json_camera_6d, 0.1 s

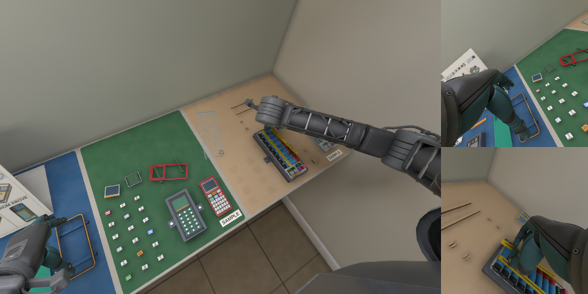R 199 -73 775, -7 48 87, 76 -54 36, 0, tips 18 34 106, 19 55 108, 6 43 67, -10 41 60. L -354 222 444, -7 49 87, 51 77 -39, 96, tips 15 12 123, 21 -106 124, 4 -106 125, -13 -107 122. Base. Camera 1499, 7 -49 -87
{"right": {"position": [0.199, -0.073, 0.775], "rotation": [-0.644, -0.689, 0.333, 0.762, -0.540, 0.357], "gripper": 0.000, "thumb": [0.018, 0.034, 0.106], "index": [0.019, 0.055, 0.108], "middle": [0.006, 0.043, 0.067], "ring": [-0.010, 0.041, 0.060]}, "left": {"position": [-0.354, 0.222, 0.444], "rotation": [0.857, -0.414, 0.306, 0.510, 0.767, -0.389], "gripper": 0.096, "thumb": [0.015, 0.012, 0.123], "index": [0.021, -0.106, 0.124], "middle": [0.004, -0.106, 0.125], "ring": [-0.013, -0.107, 0.122]}, "base": [0.000, 0.000, 0.000]}

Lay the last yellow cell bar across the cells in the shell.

{"right": {"position": [0.212, -0.054, 0.780], "rotation": [-0.523, -0.756, 0.395, 0.850, -0.428, 0.306], "gripper": 0.000, "thumb": [0.018, 0.036, 0.105], "index": [0.020, 0.052, 0.106], "middle": [0.006, 0.043, 0.067], "ring": [-0.010, 0.041, 0.060]}, "left": {"position": [-0.354, 0.222, 0.444], "rotation": [0.857, -0.414, 0.307, 0.510, 0.767, -0.389], "gripper": 0.096, "thumb": [0.015, 0.012, 0.123], "index": [0.021, -0.106, 0.124], "middle": [0.004, -0.106, 0.125], "ring": [-0.013, -0.107, 0.122]}, "base": [0.000, 0.000, 0.000]}
